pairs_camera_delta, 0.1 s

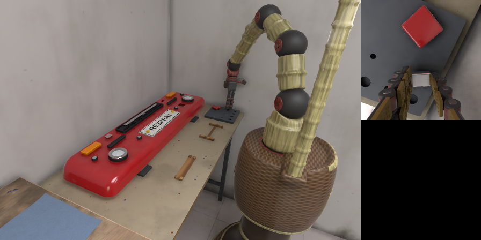R 322 -98 1578, -3 89 46, 1 -46 89, 30. Base. Camera 1471, 3 -89 -46

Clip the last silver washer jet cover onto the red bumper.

position x=-1 y=-1 z=-1 grip=-30 | base forward=+0 left=+0 turn_left=+0.0
